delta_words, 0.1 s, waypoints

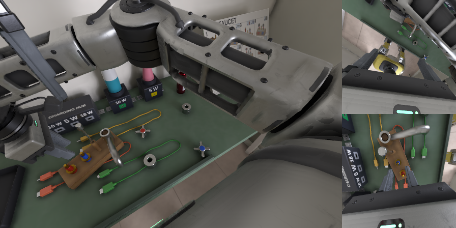R -273 338 164, 16 98 12, 63 0 -78, 33. L -172 104 78, 0 100 0, 64 0 77, 110. Base. Head -30 50. Camera 463, 0 77 64, 100 0 0

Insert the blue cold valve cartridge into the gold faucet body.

R down 10 away 2 tipaway 0 L right 0 tipaway 0 B500500501 E498498
